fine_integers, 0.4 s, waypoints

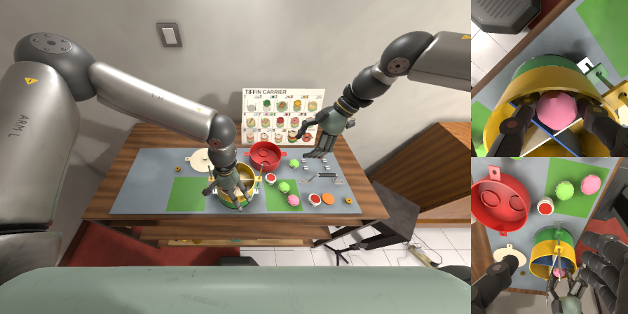R 505 -246 282, -3 38 -92, -97 -24 -7, 69, tips 0 -44 145, 23 42 147, 0 42 146, -23 43 147. L 414 30 135, 6 -1 -100, 71 70 4, 39, tips 0 38 145, 23 -92 137, 0 -18 157, -23 -92 137. Base. Head 0 52. Camera 131 -2 695, 61 0 -79, 0 -100 0
50504,-24551,28229,-22424,17231,3777,6854,0,-4387,14512,2303,4226,14665,0,4237,14625,-2303,4266,14651,41372,3024,13547,11879,28426,245,3858,0,3809,14483,2303,-9242,13701,0,-1819,15707,-2303,-9232,13661,0,0,0,-14,9072

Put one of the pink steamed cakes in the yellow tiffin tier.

50489,-24530,28240,-22426,17234,3776,6909,0,-4364,14513,2303,4193,14667,0,4204,14627,-2303,4277,14650,41302,3043,12536,11878,28422,230,2401,0,3553,14451,2303,-9225,13697,0,-1405,15645,-2303,-9191,13726,3,-2,4,6,9074
